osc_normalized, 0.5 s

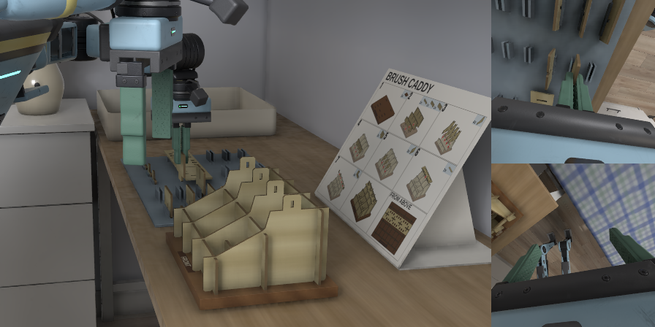R 462 -276 1042, 0 1 -100, 1 -100 -1, 110. L 354 424 852, 0 0 -100, -93 -38 0, 3. Base. Camera 637 -994 1200, -10 96 -24, 99 11 2

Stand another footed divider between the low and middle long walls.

[0.000, 0.000, 0.000, 0.000, 0.000, 0.000, -1.00, 0.238, -0.609, 0.252, 0.000, 0.000, 0.000, 1.00, 0.000, 0.000, 0.000]
